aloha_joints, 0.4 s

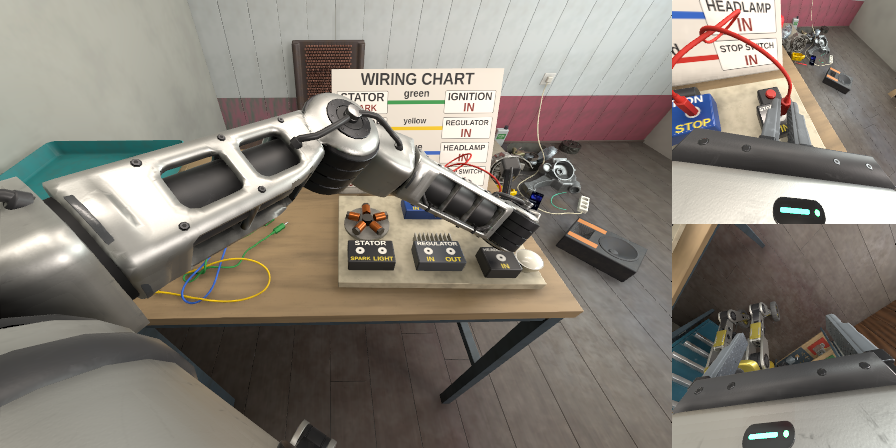R joints 156 82 -120 122 -63 115 -136, 279 -350 325, 0 0 -100, 0 -100 0, 110. L joints 86 -6 -121 60 31 -55 105, 652 -49 84, 87 0 -50, -1 -100 0, 11. Torso joints 400. Base. Head 29 46. Camera 110 39 474, 61 33 -72, 48 -88 0
[1.497, -0.111, -2.116, 1.041, 0.541, -0.957, 1.836, 0.10, 2.730, 1.434, -2.100, 2.131, -1.094, 2.011, -2.375, 1.00, 0.400, 0.000, 0.000, 0.000, 0.501, 0.799]

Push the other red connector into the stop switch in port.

[1.482, -0.122, -2.129, 1.015, 0.542, -0.941, 1.839, 0.00, 2.726, 1.431, -2.102, 2.126, -1.097, 2.007, -2.379, 1.00, 0.399, 0.000, 0.000, 0.000, 0.501, 0.799]
